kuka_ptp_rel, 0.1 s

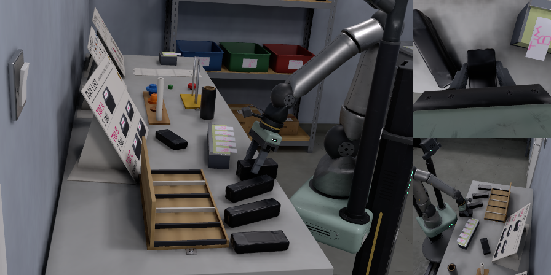R joints -29 -14 24 144 8 29 -1, 231 265 843, 23 26 -94, 74 -67 0, 51. Torso joints 332. Base. Camera -316 1559 1472, 44 -82 -37, -86 -50 8

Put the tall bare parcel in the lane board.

PTP_REL {A1 -0.13, A2 -0.62, A3 -0.29, A4 -0.56, A5 0.21, A6 1.15, A7 -0.24}
GRIP(41.6)
